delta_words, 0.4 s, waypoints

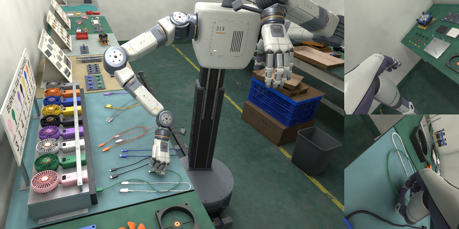R -32 791 786, -40 91 -13, 32 0 -95, 0, tips 18 41 107, 19 53 108, 7 45 63, -10 43 56, -22 42 51. L 277 293 691, 0 100 0, -4 0 100, 96, tips 15 12 123, 21 -106 124, 4 -106 125, -13 -107 122, -28 -104 102. Base. Camera 791, 3 54 84, 100 -5 0

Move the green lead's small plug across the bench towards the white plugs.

R down 1 open 17t499483500i498519500m499499510r500499505l501498507 L right 0 B500500500
